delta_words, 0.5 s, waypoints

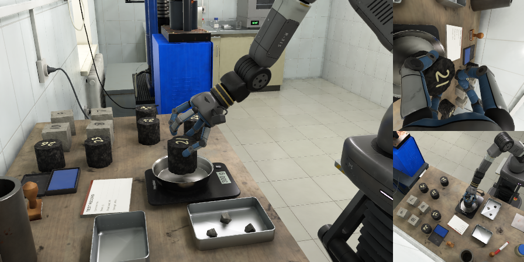R -53 326 763, -79 60 -14, -55 -57 61, 49, tips 0 -54 123, 8 0 114, 0 8 114, -55 0 123. Camera 475, 0 38 92, 100 0 0

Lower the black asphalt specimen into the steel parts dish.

R down 12 away 1 tipaway 0 close 15t499526497i499500499m500499499r540508492
